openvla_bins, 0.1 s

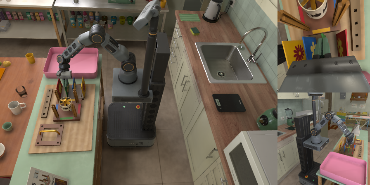R -544 -58 1524, -2 97 25, -99 1 -12, 3. Base. Camera 1336, 7 -62 -78

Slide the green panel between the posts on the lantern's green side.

129 123 121 128 128 128 0 128 128 128
